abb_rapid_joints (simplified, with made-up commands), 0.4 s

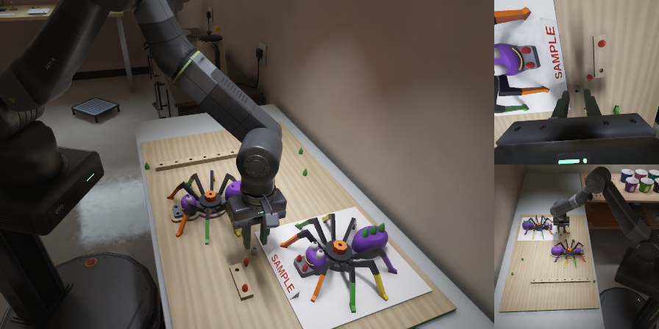R joints 0 59 71 0 50 -120, 648 -67 856, 0 0 -100, -87 -50 0, 28. Torso joints 503. Base. Camera 708 -548 1399, -14 81 -57, 98 19 2
MoveAbsJ [0.2,58.7,71.2,0.1,49.9,-120.0], v10, fine, tool0;
g_MoveTo 28.0;
Set_torso [503.2];
Set_base [0.0,0.0,0.0];

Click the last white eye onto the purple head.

MoveAbsJ [0.2,61.3,70.9,0.1,47.6,-120.0], v80, fine, tool0;
Set_base [-0.2,0.1,0.0];
